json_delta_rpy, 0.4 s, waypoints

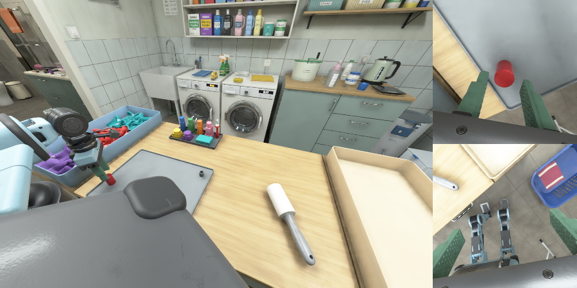R 388 -191 343, 0 0 -100, 0 -100 0, 110. L 116 596 66, 1 0 -100, -28 -96 0, 41. Base. Head 47 38. Camera 177 63 471, 53 58 -62, 73 -68 0

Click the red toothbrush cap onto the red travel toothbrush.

{"right": {"position": {"x": 0.1, "y": -0.1, "z": -0.8}}, "left": {"position": {"x": -0.8, "y": 0.5, "z": -33.4}, "rotation": {"roll": -0.1, "pitch": 0.1, "yaw": 0.0}}, "base": {"forward": -0.1, "left": 0.1, "turn_left": 0.0}}
